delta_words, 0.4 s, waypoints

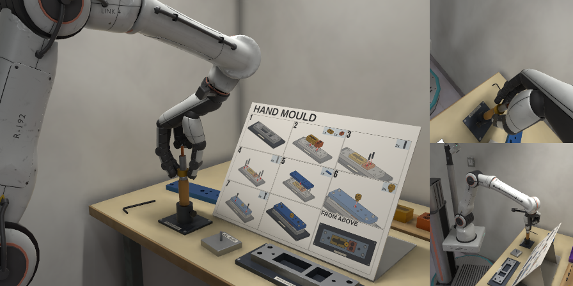R -81 329 978, 1 100 2, -87 0 50, 25, tips 22 42 177, 34 89 178, 9 88 178, -14 57 94, -31 56 84. Base. Camera 466, -1 26 96, 100 2 0

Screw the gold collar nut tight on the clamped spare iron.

R right 0 tipnear 1 ccw 14 close 18t500504500i500494500m500497500r500500500l500500500 B500500500
